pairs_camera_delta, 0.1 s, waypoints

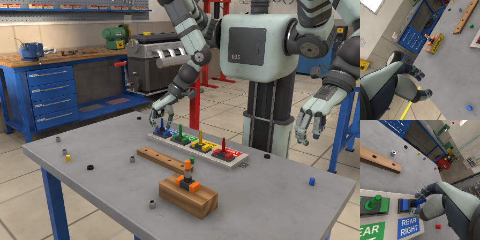R -61 21 1017, 2 95 31, -99 6 -12, 26, tips 13 20 105, 20 59 105, 5 60 105, -8 35 51. L 289 38 653, 1 94 34, 84 -19 51, 34, tips 13 -16 104, 20 -62 105, 5 -63 105, -9 -34 55. Base. Camera 411, 0 -94 -34

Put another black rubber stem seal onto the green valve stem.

R: position x=-9 y=-28 z=-20 grip=+6 thumb thumb_x=+0 thumb_y=-4 thumb_z=+0 index index_x=+0 index_y=+3 index_z=+0 middle middle_x=+0 middle_y=+3 middle_z=+0 ring ring_x=+0 ring_y=-1 ring_z=+4 | L: position x=+0 y=+0 z=+0 rotation rx=-0.4 ry=-0.6 rz=-0.2 grip=+1 thumb thumb_x=+0 thumb_y=+1 thumb_z=+0 index index_x=+0 index_y=+0 index_z=+0 middle middle_x=+0 middle_y=+0 middle_z=+0 ring ring_x=+1 ring_y=+1 ring_z=+0 | base forward=+1 left=+0 turn_left=+0.0
